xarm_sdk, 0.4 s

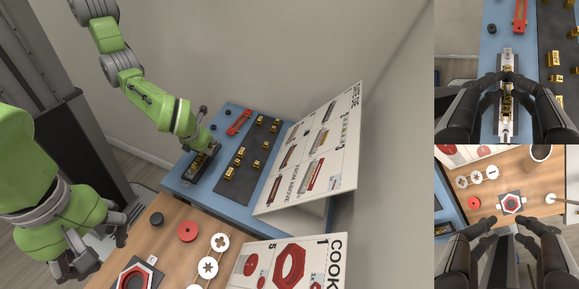R 425 -211 192, 4 3 -100, -24 -97 -4, 30, tips 18 -23 147, 18 22 146, -18 22 146, -18 -23 147. L 406 174 63, 0 50 -87, 100 0 0, 0, tips 18 5 146, 18 -8 146, -18 -12 147, -18 15 146. Base. Camera 645 -232 566, -29 63 -72, 90 44 2
right.set_servo_cartesian([425.4, -210.7, 191.9, -177.7, -2.0, -13.9])
right.set_gripper_position(200)
right.move_thumb(18.4, -23.2, 147.1)
right.move_index(18.4, 22.4, 146.5)
right.move_middle(-18.4, 22.4, 146.5)
right.move_ring(-18.4, -22.9, 146.7)
left.set_servo_cartesian([406.5, 174.2, 63.1, -179.9, -29.9, 89.8])
left.set_gripper_position(0)
left.move_thumb(18.4, 5.2, 146.0)
left.move_index(18.4, -7.8, 145.7)
left.move_middle(-18.4, -12.1, 146.6)
left.move_ring(-18.4, 14.6, 146.4)
base.move(0.0, 0.0, 0.0)

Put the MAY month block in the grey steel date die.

right.set_servo_cartesian([425.4, -210.9, 191.8, -177.8, -2.0, -13.9])
right.set_gripper_position(202)
right.move_index(18.4, 23.0, 146.8)
right.move_middle(-18.4, 23.0, 146.8)
right.move_ring(-18.4, -23.1, 147.0)
left.set_servo_cartesian([406.3, 174.3, 53.7, -179.9, -29.8, 89.8])
left.move_thumb(18.4, 2.6, 144.4)
left.move_index(18.4, -4.7, 144.4)
left.move_middle(-18.4, -6.6, 144.6)
left.move_ring(-18.4, 9.2, 144.6)
base.move(0.2, -0.1, 0.0)
